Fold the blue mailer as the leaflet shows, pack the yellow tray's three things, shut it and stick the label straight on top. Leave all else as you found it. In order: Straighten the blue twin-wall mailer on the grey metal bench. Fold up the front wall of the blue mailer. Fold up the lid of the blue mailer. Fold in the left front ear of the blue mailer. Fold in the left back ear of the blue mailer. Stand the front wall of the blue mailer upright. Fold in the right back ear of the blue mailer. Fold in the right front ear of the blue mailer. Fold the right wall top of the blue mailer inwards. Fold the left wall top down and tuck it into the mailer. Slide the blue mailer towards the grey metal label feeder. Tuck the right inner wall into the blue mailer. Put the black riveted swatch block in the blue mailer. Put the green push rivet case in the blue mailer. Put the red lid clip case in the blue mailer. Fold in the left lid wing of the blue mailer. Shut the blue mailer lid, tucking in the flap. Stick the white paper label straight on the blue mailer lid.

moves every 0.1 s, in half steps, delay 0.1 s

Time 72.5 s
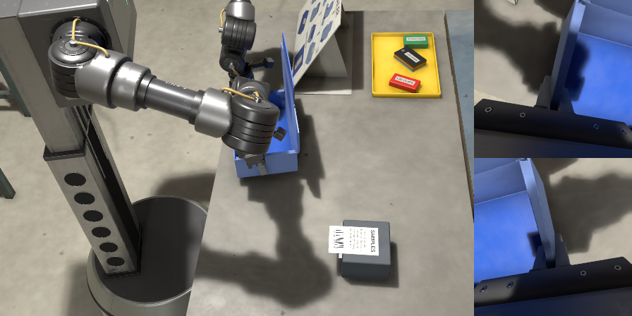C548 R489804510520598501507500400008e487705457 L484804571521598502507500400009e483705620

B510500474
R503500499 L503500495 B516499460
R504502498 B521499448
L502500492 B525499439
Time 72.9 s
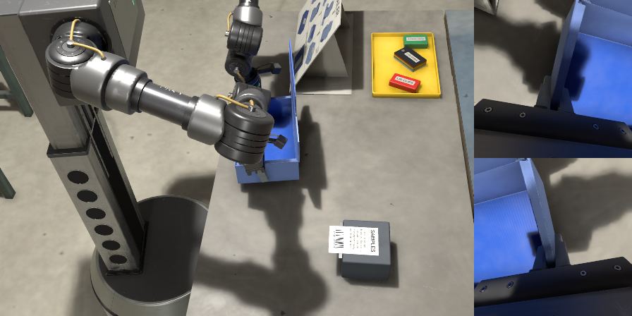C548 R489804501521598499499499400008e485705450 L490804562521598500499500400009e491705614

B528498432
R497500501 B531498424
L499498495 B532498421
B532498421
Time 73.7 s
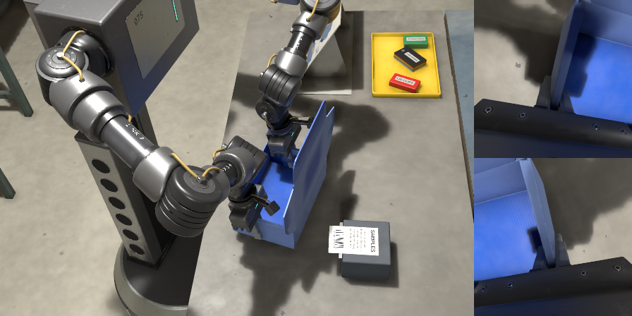C548 R484804455518598491458500409008e459705412 L510805511519598491458500409009e531705559

B520499452
B515499463
R501498505 L499498502 B509499477
hold
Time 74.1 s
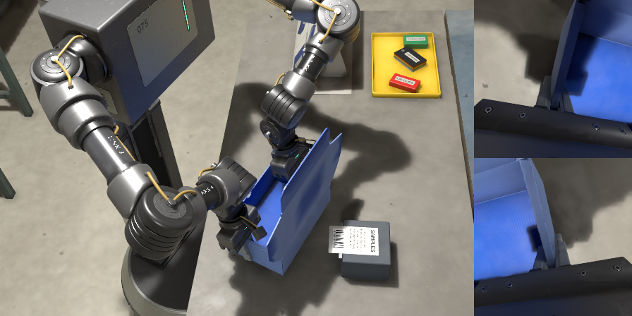C548 R478804442517598489446500416008e446705401 L511805494518598489446500416009e539705536

R503498506
hold
hold
hold
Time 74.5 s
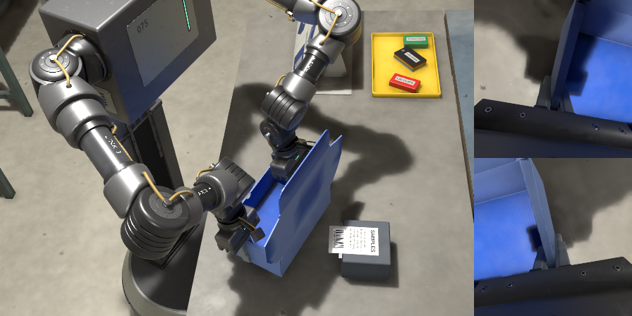C548 R478804442517598489446500416008e445705401 L511804493518598489446500416009e540705533

hold
R509498517500502500500 L511498509500504500500 B500500500
R518498533500506500500 L528498520500508500500
R530498556500512500500 L549498535499512502500
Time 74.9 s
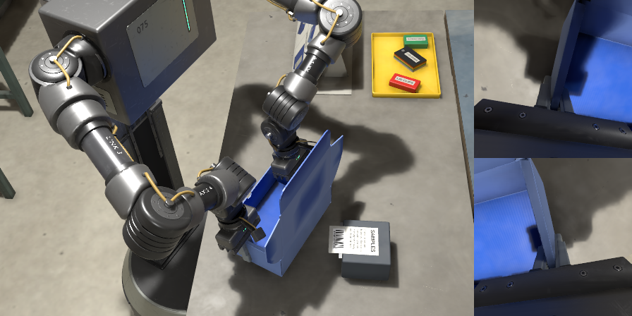C548 R478804443517598489445500417008e445705401 L512804494518598489445501417009e540705534

R539500569500514500500 L562500545499516502500
R543500578500516500500 L571500550499518502500
R545500579498516499500 L571498550500518500500
R543498578499518497500 L572498548500518500500
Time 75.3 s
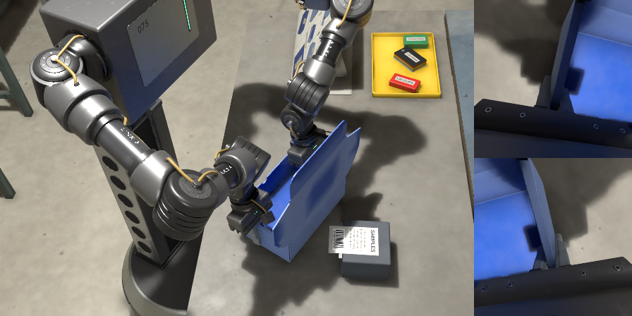C548 R485804455515598487437499423008e457707411 L524805503516598487436500423009e548703547

R541502577499516497500e566496582 L566500545500518500500e532480576
R532514557500512500500e554492570 L549514535500512500500
R520528537498506499500e532504548 L530528520500508500500
R509532517e511516525 L512532507
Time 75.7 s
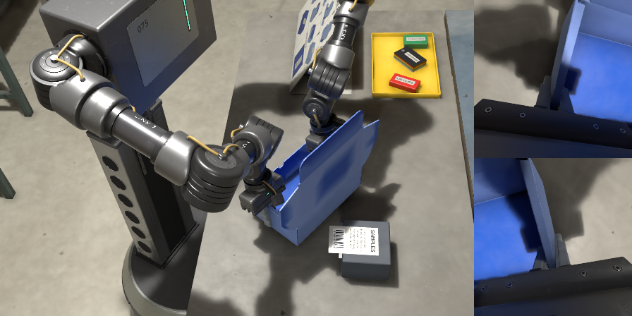C548 R492806468514598485429499429008e469708426 L536806511515598485429500430009e554700561

R501528505501500498512e502516513 L503526499500502500511
Re500508504
hold
R500500500
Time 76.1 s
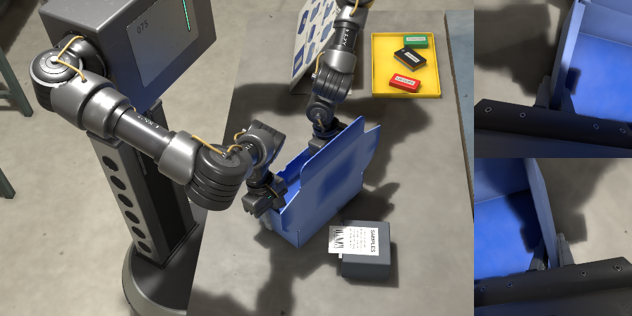C548 R493810469514598486429500430021e470710429 L537810511515598485428500431019e554704563

R501498498498500499497 L500498500
R499482497 L498482499
R498460499 L498460499
R497430501 L500430500
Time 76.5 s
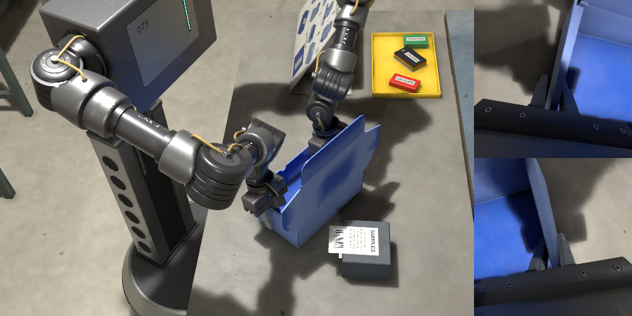C548 R493808469515598485429500430018e470710429 L537809511515598485428500431020e554703563

R499412502e521416500 L499414502
R499416502e521408503 L499418502
R499438502499502502500 L499438502
R497468501 L500466500
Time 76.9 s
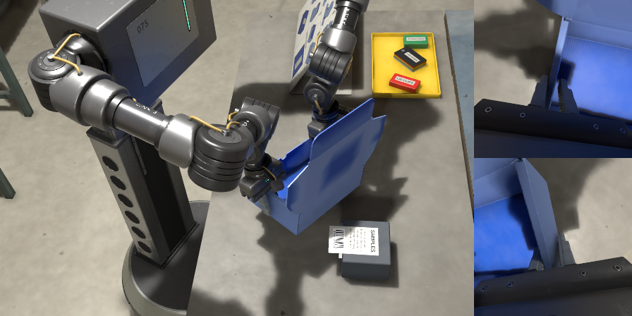C548 R493793469515598485429500430018e473696429 L537794512515598485428500431020e556692564

R500486500 L501486498
hold
hold
hold
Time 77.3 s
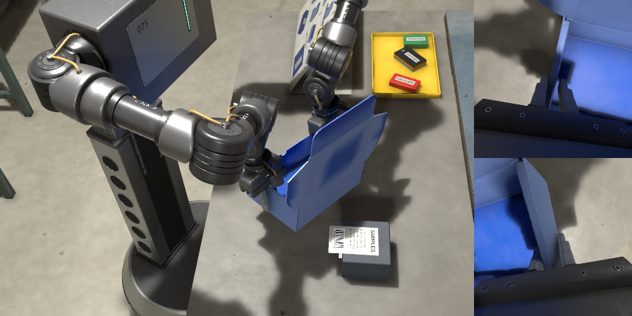C548 R493791469514598484428499431018e474692429 L537791511515598485428500431020e556689564

hold
hold
L497498501
hold
hold
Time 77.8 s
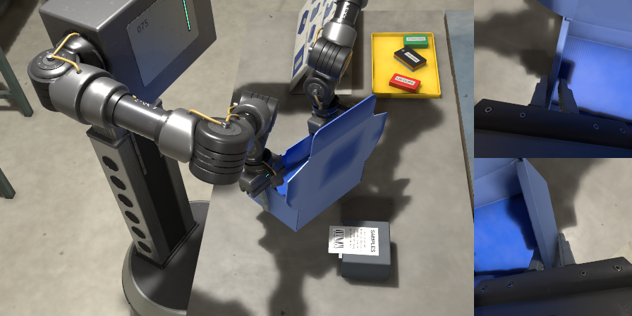C548 R493791469513598484428499431018e474692429 L537791512515598485428500431020e556689564

hold
R500498500501500498491
R500500500501500498491
R500500500501500498491
R500500500500500500495 L500500500
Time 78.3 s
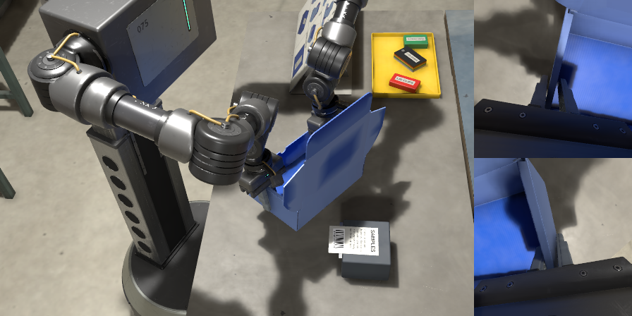C548 R493791469514598485428499431010e474692429 L536791512515598485428500431020e556689564

R500498500500500500495
R500498500500500500495
hold
hold
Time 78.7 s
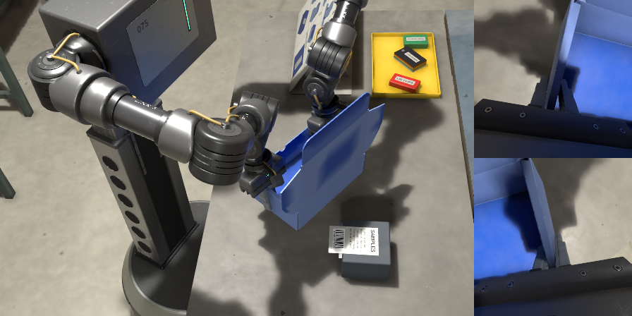C548 R493791469513598485428499431009e474692429 L537791512515598485428500431020e556689564

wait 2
R499500502 L500500500500498500514
R499510502
R500522500
R500538500
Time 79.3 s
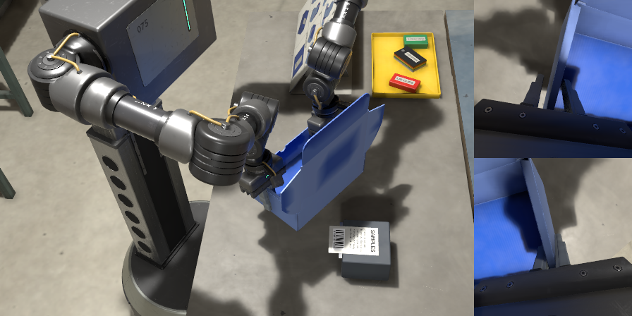C548 R493792469513598485428499431008e474693429 L537791512515598485429500430034e556689564

R500548500
R500556500
R500554500
R500550500
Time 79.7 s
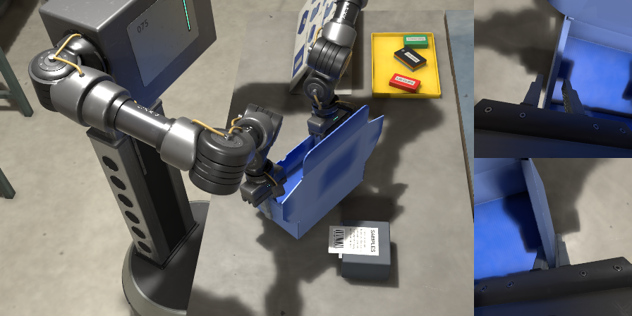C548 R493802469513598484428499431008e473700430 L537791512515598485429500430034e556689564

R499542502
R500534500501500498500
R500524500501500498526
hold
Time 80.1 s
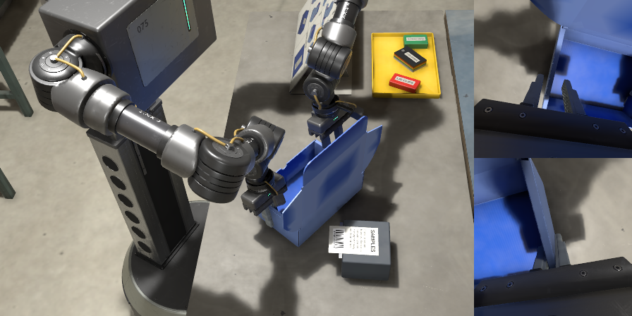C548 R493809469514598485428500431008e472707431 L537791512515598485429500430034e556689564

hold
hold
hold
hold
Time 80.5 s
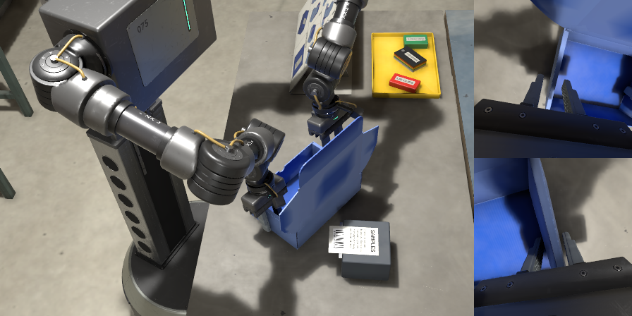C548 R493810469514598485428500431034e471708430 L537791512515598485429500430034e556689564

hold
hold
R500500500500500500497
R500500500500500500496
R500500500500500500509
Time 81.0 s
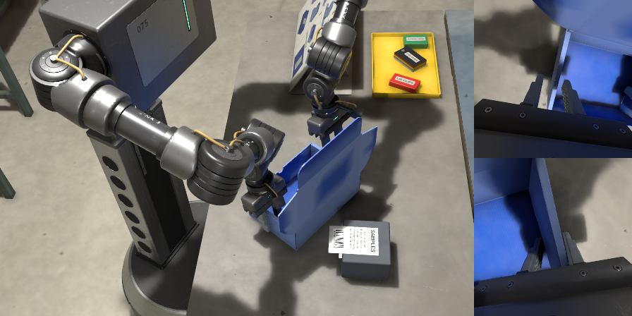C548 R493810469514598485428500431035e471708430 L537791512515598485429500430034e556689564

hold
hold
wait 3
R499494502
R499486502
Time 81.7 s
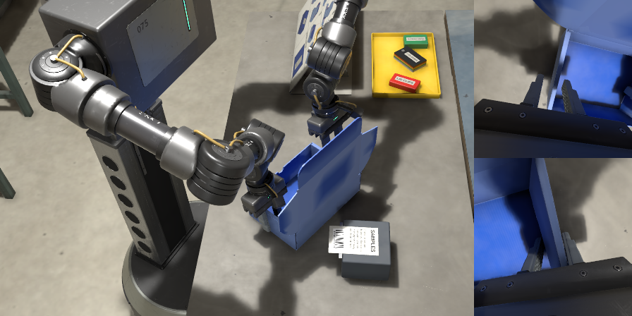C548 R493810469514598485428500431034e471708430 L537791512515598485429500430034e556689564

R500480500
R498480499
hold
R500494500
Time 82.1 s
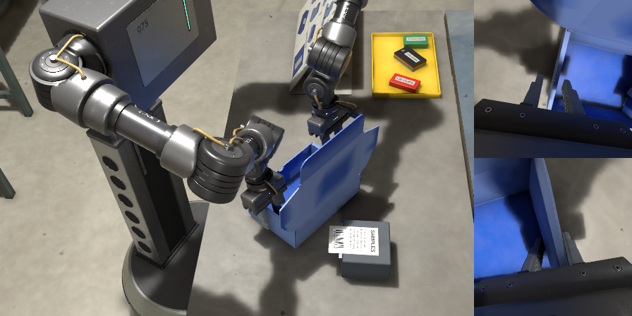C548 R493807469514598485428500431034e472706430 L537791512515598485429500430034e556689564

hold
hold
hold
R500506500
R500514500
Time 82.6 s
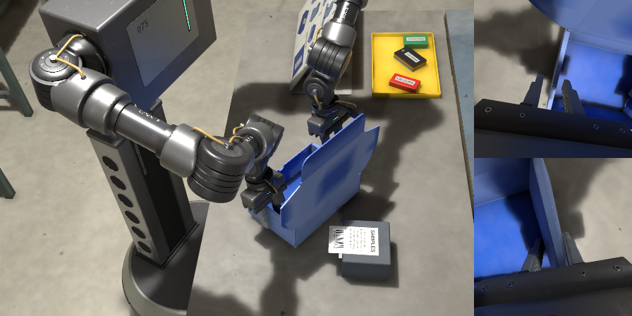C548 R493807469514598485428500431034e472706430 L537791512515598485429500430034e556689564

R500520500
R500518500
R497512498498500503500
R495506497494500506500
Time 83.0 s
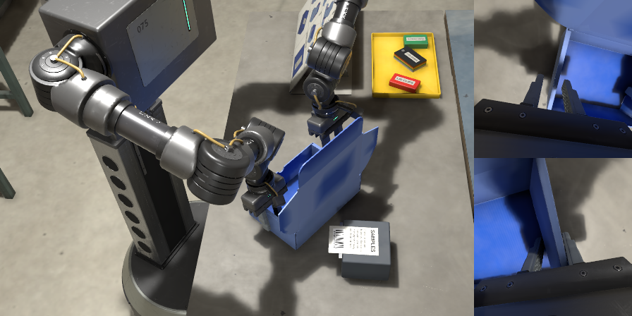C548 R493810469514598485428500431034e471708430 L537791512515598485429500430034e556689564

R495502497491500508500
R496502495491500508500
R496500495491500508500
R496500495492500509500
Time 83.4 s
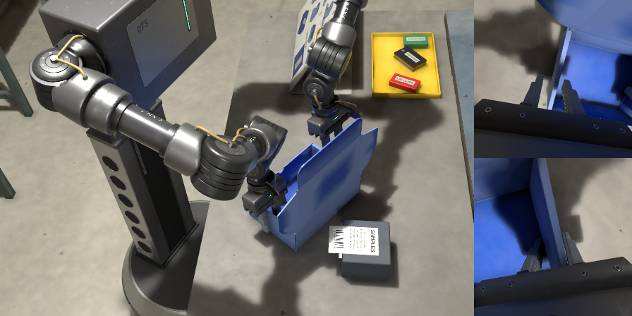C548 R492811469510598480428493431034e473709434 L537791512515598485429500430034e556689564

R496500495492500509500
R495500497492500509500
hold
R498500499
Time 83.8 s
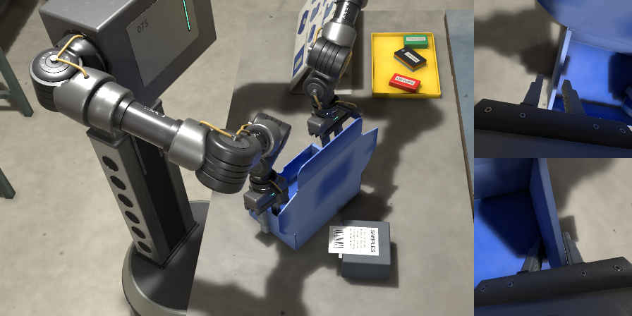C548 R491811468504597476429486431034e475709437 L537791512515598485429500430034e556689564

hold
hold
hold
R498484499501500498500e503482495 L511492518500502500540
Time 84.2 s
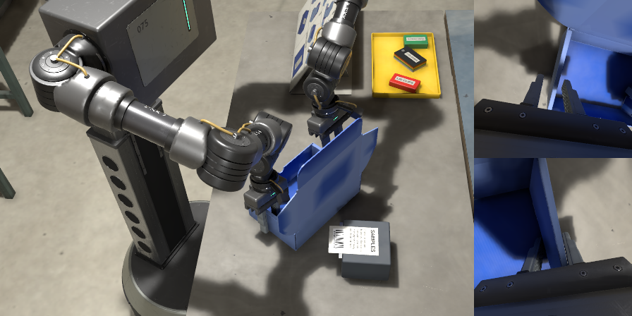C548 R491811468503597475429484431034e475709438 L537791512515598485429500430034e556689564

R498464499503500495500 L524482539
R498436499508500491500 L543470566498504499500
R500420500511502488531 L552464583498506499500e513464609
R498414496516504488500e483424444 L558460596498506499500e508460627
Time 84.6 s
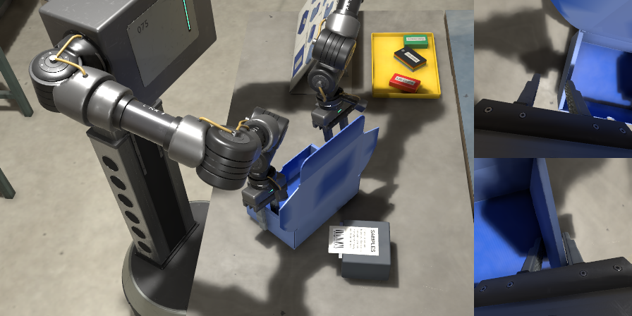C548 R491805468506597477429488431034e475704435 L541788518515598485428500431052e558686573

R495422493520508489500e473428438 L559458594498504499500
R488440484530522492500e447452412 L560460597498504499500
R483458477540536495500 L561458595498506499500
R478472469549544498500 L559460594
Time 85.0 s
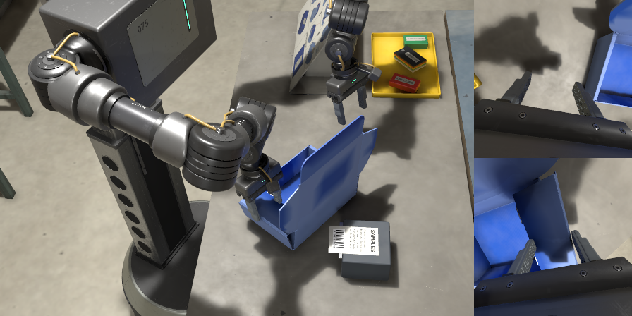C548 R490790466513599489424503435065e470691422 L552780536515597483425500434074e558679598

R476478465552546498500 L558460591501506498500
R477480464554548499500 L560466592501506498500e460506613
R476480465554550499500 L561474595498506499500e456510604
R479476467554550499500 L560488597498504499500
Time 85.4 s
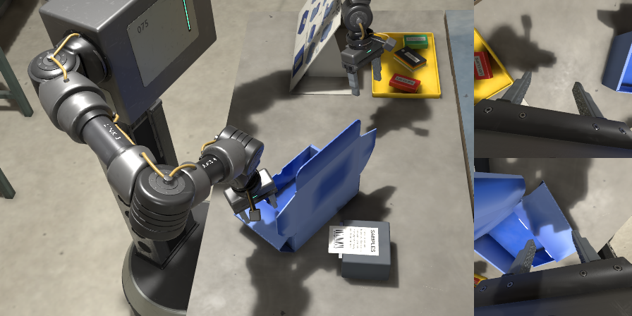C548 R486785460515597518409521465065e446693399 L564773554515597482422500437074e551677621

R480476466551548499500 L559500594498504499500
R482476462554548499500 L559512594499504497500
R486476460554550499500 L560522592499504497500
R492474458554550499500 L559534594499506497500
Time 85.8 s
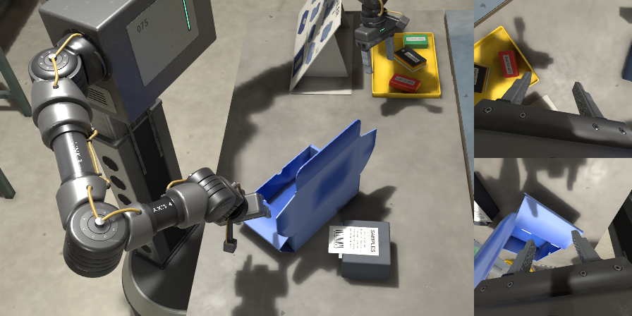C548 R482780454526586544404527505065e419698387 L575772573515597480421499439074e543679638

R501472459552550498500 L559540594
R510472458552548498500 L559544594498506499500
R520472454554550499500 L561546595
R525472452554548499500 L560546592499506497500
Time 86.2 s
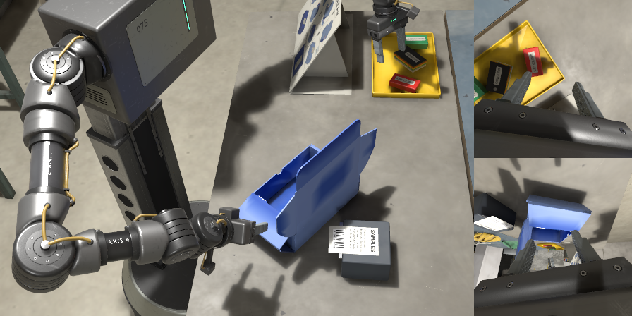C548 R482775445545567559413519545065e397703384 L586779591515597478418499442074e538683645

R527474453549546498500e449518505 L560546592
R519482467533530498500 L559544594499506497500
R508492486514514499500 L558544591
L550536577498504499500
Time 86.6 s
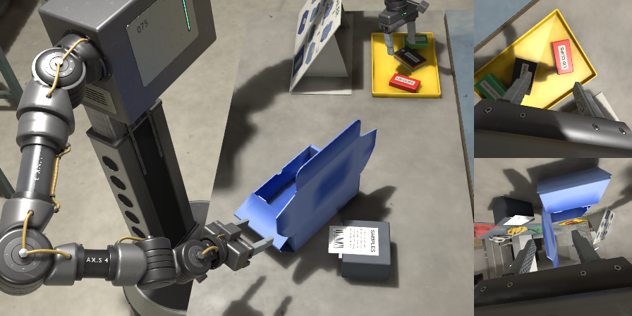C548 R486770437563548562430501571065e387706385 L598788609515596477416500445074e539687644

L537528556
L519514532501502498500
hold
R498500499
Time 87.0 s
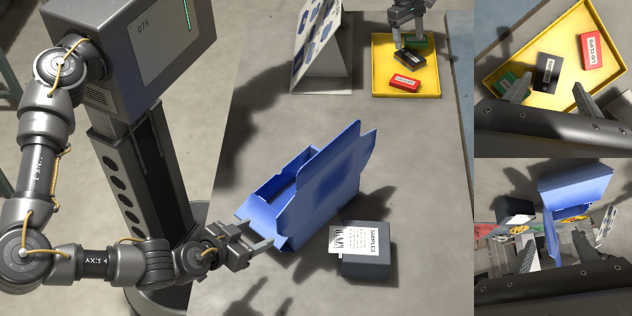C548 R487770437563547561431500572065e386707385 L606794621514596476415499447074e542691639

hold
hold
L489492482500498500460
L476482461500498500460
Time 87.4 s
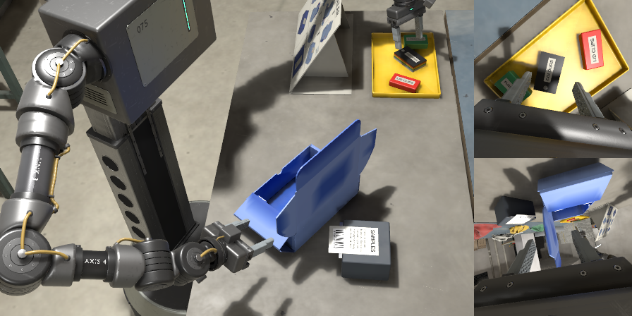C548 R486770437563547561431500572065e386707385 L606793621515596477415500447074e542691639

L457466434502496501460
L447458416502496501460
L441452406502496501473
L437454404501496503500
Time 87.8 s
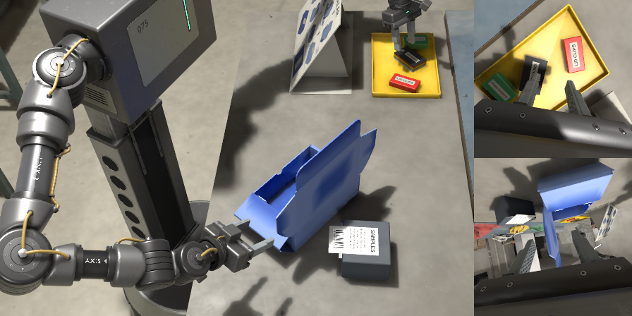C548 R486770437563547561430500572065e386707385 L599788610515596478416500445038e539688644

L439454405501494503500
L437454404501494503500
L439452405502494501500
R499502502499500497481 L437454404501496503500
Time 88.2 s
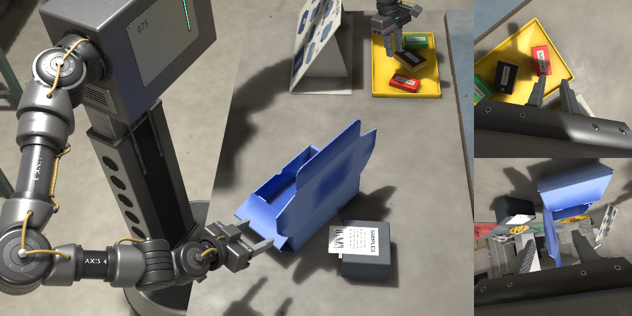C548 R487770437563547561430500572065e386707385 L587779592515597479418500442026e538685645

R494514506486494485500 L438458402501496503500
R490528513470488471500 L438468402501496503500
R487536518461484464500 L438480402502494501500
R486536520460484461500 L438490402502494501500
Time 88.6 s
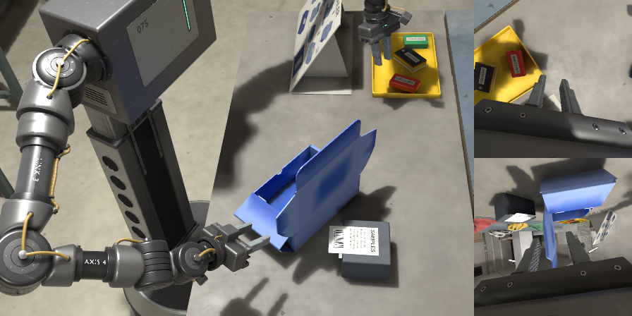C548 R486772438565546560428512569046e386708385 L575771573515597480420500440026e542683639

R486536520461486459500 L437504404501494503500e546494416
R485538519461486459500 L437514404501494503500e546498404
R485536519460484461500 L437526404e544506396
R486536517458484460500e495520504 L437534401502496501500e538516386
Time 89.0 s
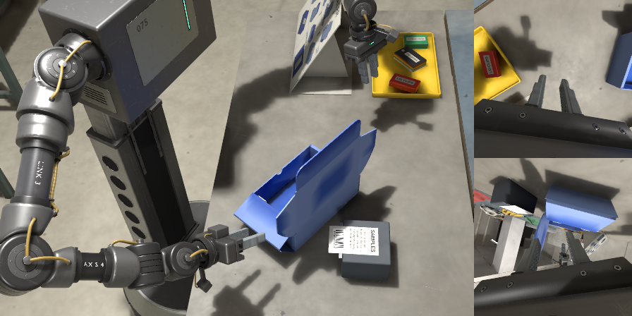C548 R483779442572543555430548553046e383713387 L563771554515597482423500436026e551681624

R487534518458484460500e496530511 L437538401501494503500e534522377
R486536520458484460500e497536514 L437538401e524526373
R485536522460484461500e495540518 L438540402500494500500e516528371
R485534522461484459500e500536516 L438538402500494500500
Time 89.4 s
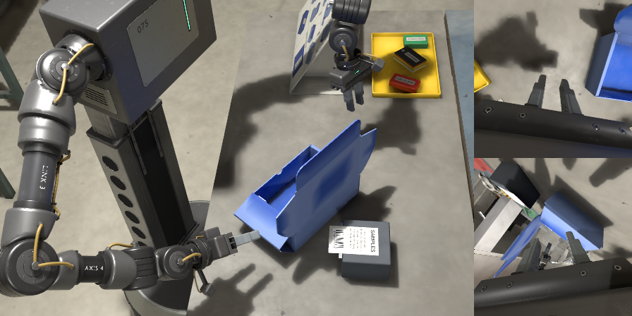C548 R480787445577538552442576529046e382719389 L551778535514598483425500434026e557685600

R486534520461486459500 L437538404502494501500
R485536522460486461500 L438538407502496501500
R485534522458486460500 L449530420502496501500
R486532520462486462500 L462524441
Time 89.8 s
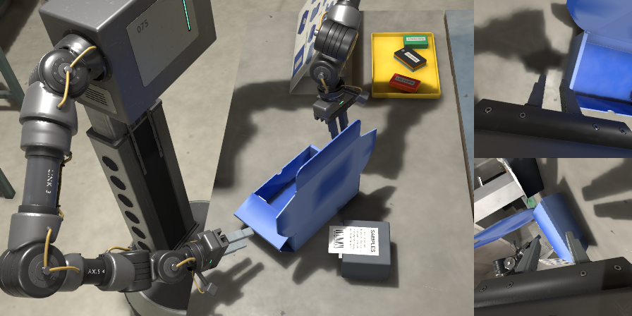C548 R478793449581531551464593501046e382726393 L539786517515598485428500431026e557692574

R489522515475490474500 L480512470
R496508507488496489500 L490506490
L500500500
hold
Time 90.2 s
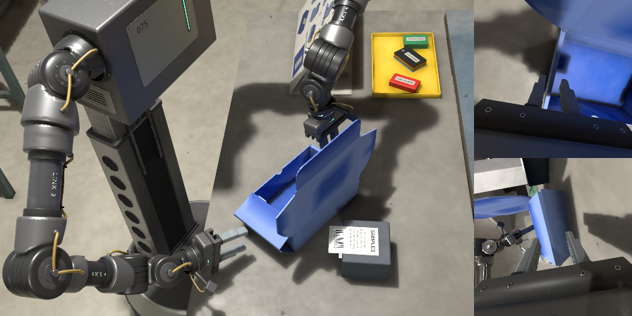C548 R476798452582525551482597482046e383731396 L534789509515598486428501430026e555695564

hold
hold
L497514501
L497532501497500501500
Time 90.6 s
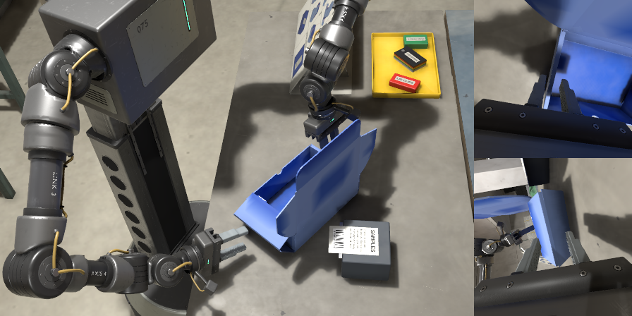C548 R476798452582525551482597482046e383731395 L534789509515598485428500430026e555695564

L499554502
L502562501
L499568502e490544497
L500566500
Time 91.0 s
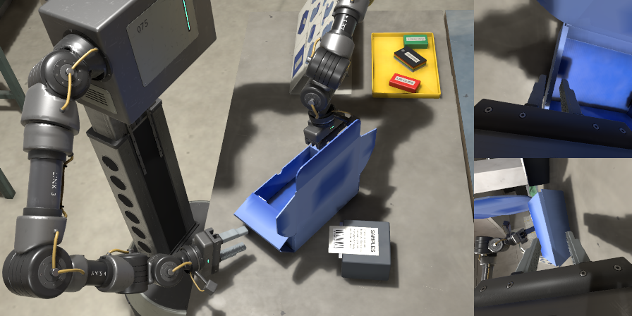C548 R476798452582525551482597482046e383731395 L534798509514598485428499430026e554702565

L500554500
L500540500500500500500
L500522500
hold
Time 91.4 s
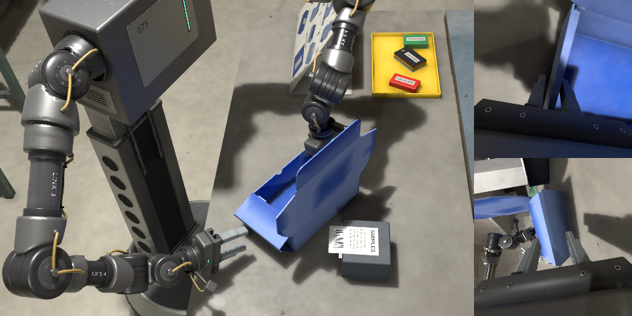C548 R476798452582525551482597482046e383731395 L534808509514598485428499430026e553709564

hold
L500498500500500500474
hold
hold
